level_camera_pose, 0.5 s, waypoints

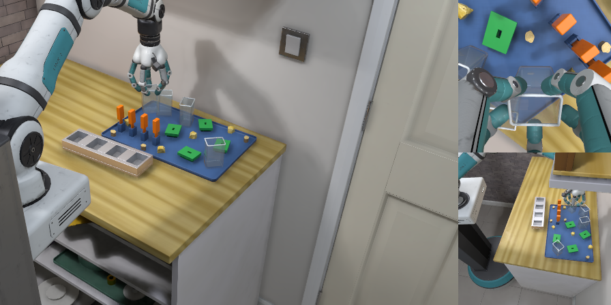R -187 750 1437, 1 100 0, -80 1 60, 46, tips 0 -27 146, 24 -9 145, 21 28 146, -18 25 147, -33 -11 147. Base. Camera 894, 4 56 83, 100 -8 0
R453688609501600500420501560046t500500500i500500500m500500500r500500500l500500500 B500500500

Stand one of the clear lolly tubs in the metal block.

R442674601495600501411495545031t500510495i493508496m490488494r510486493l515505494
